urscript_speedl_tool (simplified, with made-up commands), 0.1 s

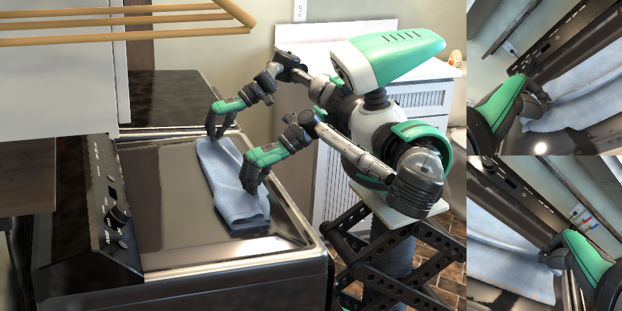R -46 719 1655, -30 95 -9, -91 -32 -26, 0, tips 15 43 125, 20 55 127, 2 49 125, -13 47 121, -27 48 109. L 50 722 1348, -24 97 -7, 93 25 25, 0, tips 16 -38 124, 22 -50 126, 8 -49 125, -12 -47 122, -27 -49 109. Base. Camera 1734, 0 43 90, 100 -1 0

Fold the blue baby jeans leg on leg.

right: speedl(in_tool([-0.002, -0.033, 0.012, 0.00, 0.00, 0.00]), a=5)
right: rq_move(255)
right: set_thumb([0.000, 0.000, 0.000])
right: set_index([0.000, 0.000, 0.000])
right: set_middle([0.000, 0.000, 0.000])
right: set_ring([0.000, 0.000, 0.000])
right: set_little([0.000, 0.000, 0.000])
left: speedl(in_tool([0.003, 0.016, 0.017, 0.00, 0.00, 0.00]), a=5)
left: rq_move(255)
left: set_thumb([0.000, 0.000, 0.000])
left: set_index([0.000, 0.000, 0.000])
left: set_middle([0.000, 0.000, 0.000])
left: set_ring([0.000, 0.000, 0.000])
left: set_little([0.000, 0.000, 0.000])
set_base([0.000, 0.000, 0.00])
